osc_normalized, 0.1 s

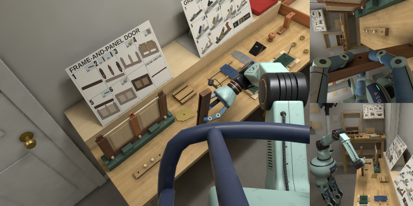R 482 -17 1022, -22 90 -38, -41 -44 -80, 30, tips 0 -26 147, 23 12 147, -16 9 149. Base. Camera 26 263 1890, 56 -11 -82, -32 -94 -10

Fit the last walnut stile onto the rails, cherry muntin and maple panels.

[0.000, 0.000, 0.037, 0.000, 0.000, 0.000, 0.79, 0.000, 0.008, -0.001, -0.008, 0.005, -0.002, 0.000, 0.000, 0.000, 0.000, 0.000, 0.000]
